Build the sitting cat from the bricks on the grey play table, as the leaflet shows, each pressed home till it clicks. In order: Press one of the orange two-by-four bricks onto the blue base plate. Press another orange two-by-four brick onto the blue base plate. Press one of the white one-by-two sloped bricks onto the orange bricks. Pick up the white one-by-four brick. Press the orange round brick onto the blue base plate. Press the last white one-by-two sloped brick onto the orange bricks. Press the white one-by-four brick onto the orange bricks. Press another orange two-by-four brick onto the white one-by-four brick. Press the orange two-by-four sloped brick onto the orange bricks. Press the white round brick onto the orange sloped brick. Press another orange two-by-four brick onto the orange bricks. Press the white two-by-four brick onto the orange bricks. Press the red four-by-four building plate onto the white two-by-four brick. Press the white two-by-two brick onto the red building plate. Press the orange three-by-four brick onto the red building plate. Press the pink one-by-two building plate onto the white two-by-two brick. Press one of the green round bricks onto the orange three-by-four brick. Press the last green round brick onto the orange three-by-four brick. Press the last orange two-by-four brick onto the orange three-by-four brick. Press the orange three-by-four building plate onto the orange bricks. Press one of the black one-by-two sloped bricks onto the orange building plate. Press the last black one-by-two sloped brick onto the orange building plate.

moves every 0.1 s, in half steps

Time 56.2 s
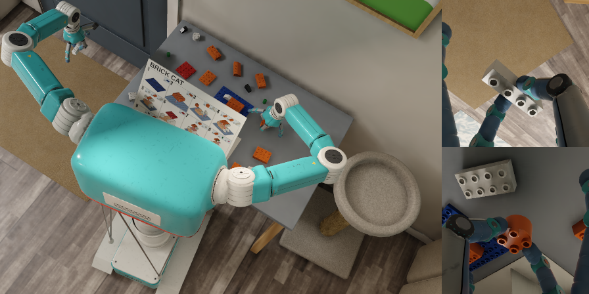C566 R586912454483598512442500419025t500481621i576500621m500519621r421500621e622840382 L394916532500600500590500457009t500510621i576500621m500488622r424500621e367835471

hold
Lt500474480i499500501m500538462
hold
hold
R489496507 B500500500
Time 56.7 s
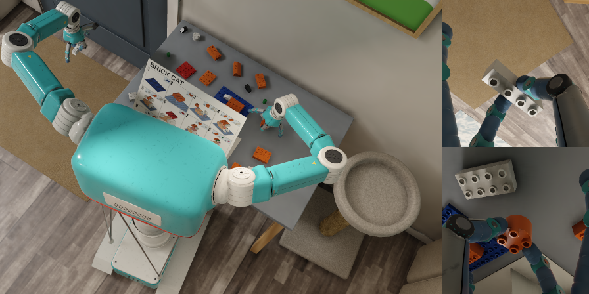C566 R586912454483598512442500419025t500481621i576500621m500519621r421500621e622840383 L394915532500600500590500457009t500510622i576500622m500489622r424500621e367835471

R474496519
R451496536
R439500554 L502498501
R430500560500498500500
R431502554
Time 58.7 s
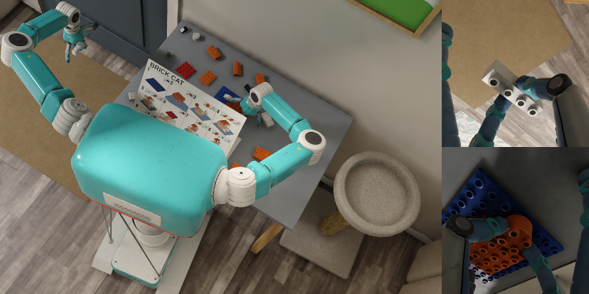C566 R567923470484598512442500419025t500481621i576500622m500519621r424500622e610851402 L394915532500600500590500457009t500510622i576500622m500489622r424500621e367835471

hold
hold
R500508498
R500516498
R500518498
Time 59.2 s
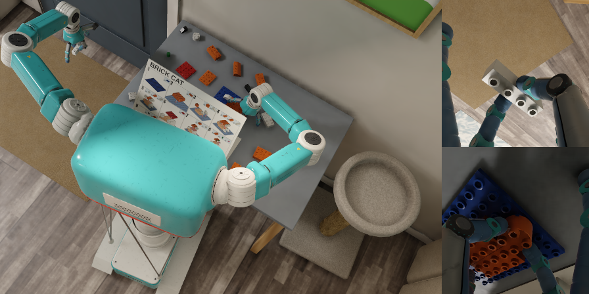C566 R567924470484598513442501419025t500481621i576500622m500519621r424500622e609852402 L394915532500600500590500457009t500510622i576500622m500489622r424500621e367835471

R500518498
R498518499
R498518499m500462471r501500500
hold
hold
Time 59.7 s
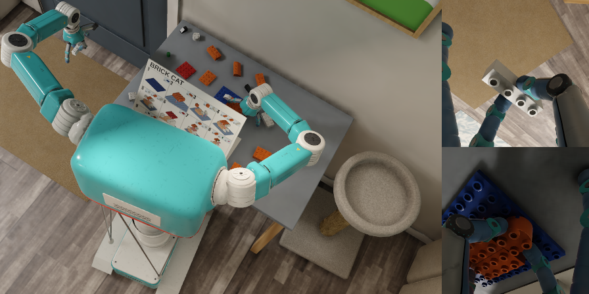C566 R567924470484598513442501419025t500481621i576500622m500519621r425500622e609852402 L394915532500600500590500457009t500510622i576500622m500489622r424500621e367835471

R500510498t500515492m500478488e499498502 L500498502
R500502498t500499500m500499500r499500500
R498500499t500499500m500501500 Lt500475481m500538461
Rt500498500m500502500
R500498498t500497500m500502500
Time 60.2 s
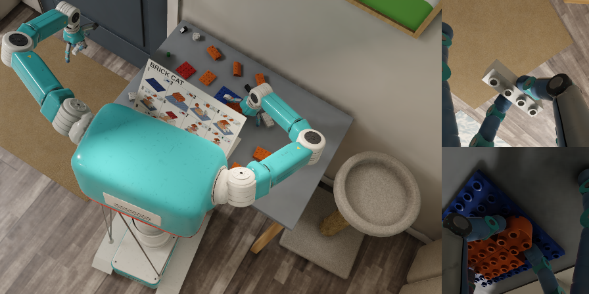C566 R567924470484598512442500419029t500479621i576500622m500521622r424500622e609851403 L394915532500600500590500457009t500511622i576500622m500489622r424500621e367835471

R500496498
hold
Ri504500498m500502500r497500498
Rt500498501i512500494m500503501r489500494
Rt500497501i512500493m500504501r484500491
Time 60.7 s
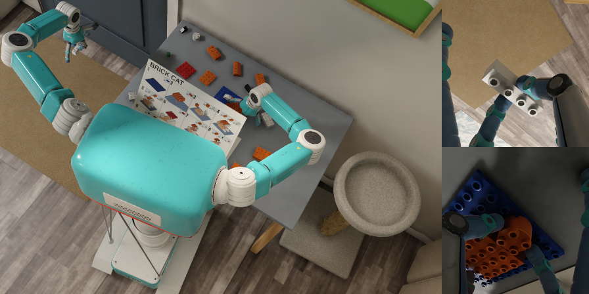C566 R567924470484598512442500419035t500476621i580500620m500524622r421500620e609851403 L394915532500600500590500457009t500511622i576500622m500489622r424500621e367835471

Rt500497501i511500493
Rt500497501i506500495m500503501r490500493e501488504
Ri506500496r493500495e500474510
Re499472513
hold
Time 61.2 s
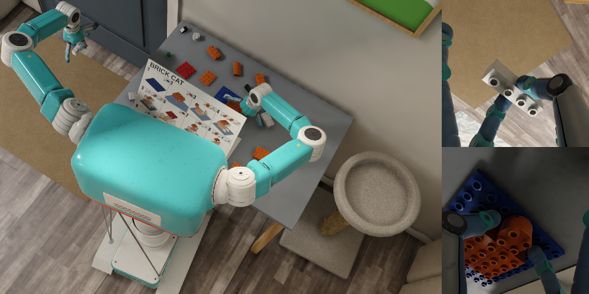C566 R567924470484598512442500419042t500472623i589500614m500527623r406500610e609847404 L394915532500600500590500457009t500511622i576500622m500489622r424500621e367835471

Ri505500496r498500498
Ri505500496
hold
Rr497500497
R500496498
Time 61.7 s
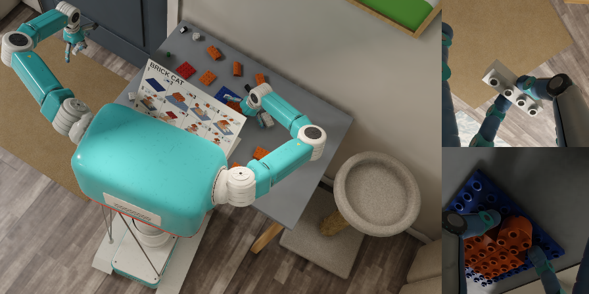C566 R567924470484598512442500419042t500472623i596500609m500528623r406500610e609846405 L394915532500600500590500457009t500511622i576500622m500489622r424500621e367835471

R500486498
R500468498
R502442489
R504420472m500499500r498500498
R505434437t500505500m500495500e534450455
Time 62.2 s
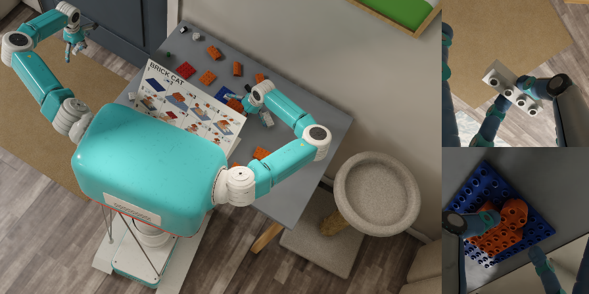C566 R567913467484598512442501419042t500472623i596500609m500528623r406500610e613840401 L394915532500600500590500457009t500511622i576500622m500489622r424500621e367835471

R509472395497500497500
R512498372492502492500m500495500
R513506369488502486500t500503500
R511508376483502481500t500508497i499500500m500487495r499500499
R510506378479504474500t500503500i500500499m500498500r498500498
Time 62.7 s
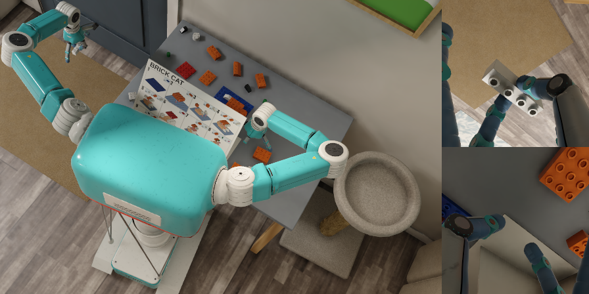C566 R571911435494600505440500420028t500479622i596500609m500520622r406500611e621833384 L394915532500600500590500457009t500511622i576500622m500489622r424500621e367835471

R510506382476504471500t500508497i499500500m500488495r499500499
R508508389477504473500t500497502i502500498m500503502r497500497
R507514418483504480500t500498502m500504502
R504522456491502488500t500496502i506500495
R502522481495500495500i503500497
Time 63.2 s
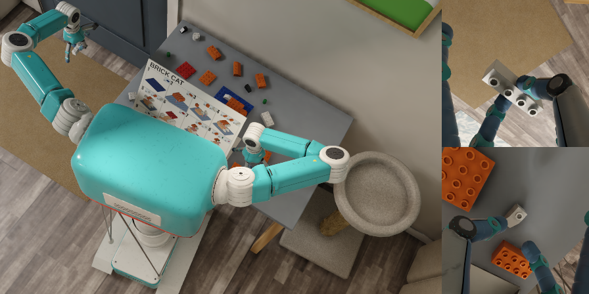C566 R574915410515598488438500422025t500480623i593500611m500519623r407500611e622835381 L394915532500600500590500457009t500511622i576500622m500489622r424500621e367835471

R501512494498500499500i503500497
Ri503500498
Ri502500498
Ri503500497
hold
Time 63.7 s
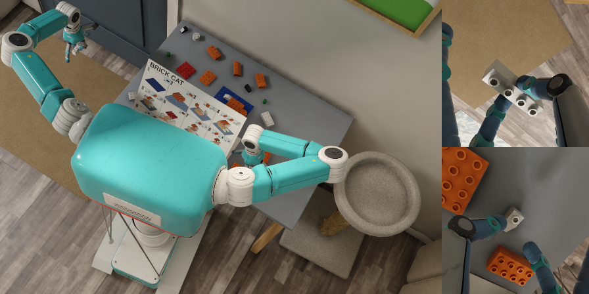C566 R574917410516598487438500422027t500480623i595500609m500520623r407500611e622836382 L394915532500600500590500457009t500511622i576500622m500489622r424500621e367835471

Ri501500499
R501508498500496500500
R503524495500490500500t500501500m500499500
R503534495500492500500t500505500m500495500
R501536498500496500500
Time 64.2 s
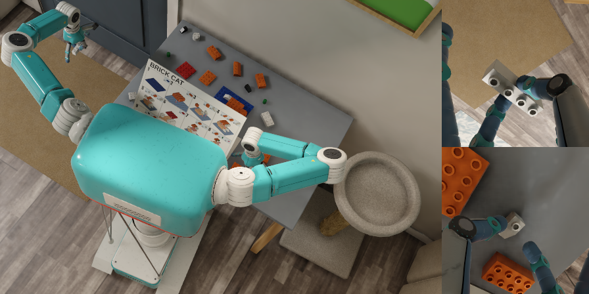C566 R574922409517598488441500419025t500481623i596500608m500519623r407500611e622839382 L394915532500600500590500457009t500511622i576500622m500489622r424500621e367835471

R501526498t500505500m500495500e496514507
R500510498t500505500m500494500
Rt500505500m500495500
Rt500505500m500494500
Rt500507496i499500501m500489494r498500498
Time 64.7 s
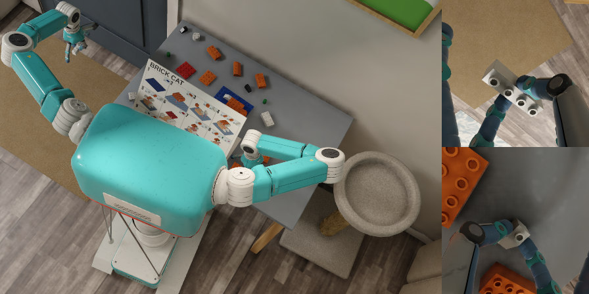C566 R574925409517598488442500419013t500487624i596500608m500513624r407500611e621841383 L394915532500600500590500457009t500511622i576500622m500489622r424500621e367835471

Rt500518488i496500503m500473481r500500499e498490509
Rt500525480i495500504m500464468r503500502e495470524
Rt500523483i495500504m500468473r504500503e492460533
Rt500524482i495500504m500466471r504500503e487458538
Rt500525480i495500504m500464467r502500502e485458539
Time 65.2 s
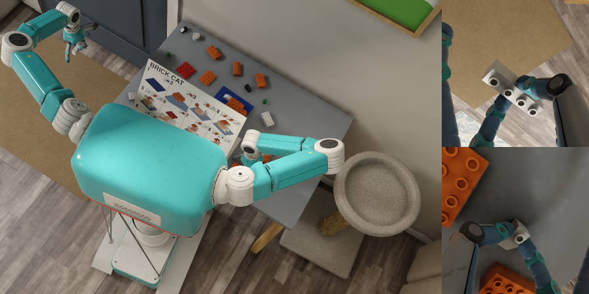C566 R574925409517598488442500419009t500489622i591500613m500511623r413500616e620833389 L394915532500600500590500457009t500511622i576500622m500489622r424500621e367835471

R500498498t500526479i494500504m500463465r501500501e483458539
Ri494500504e481458540
Rt500527479i494500504m500462464r501500501e477460543
Rt500527478i494500503m500462462e477468534
Ri494500503
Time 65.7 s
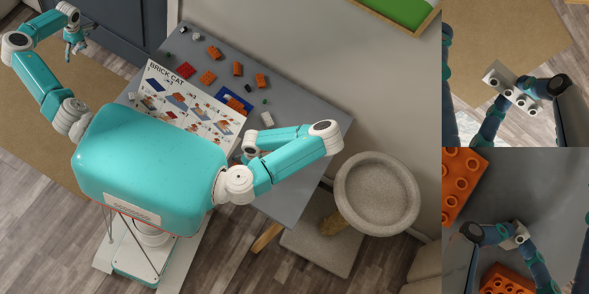C566 R574925409517598488442500419009t500490622i582500618m500512623r414500617e614822399 L394915532500600500590500457009t500511622i576500622m500489622r424500621e367835471

Ri494500503r501500501
hold
Ri496500502
hold
R500488498
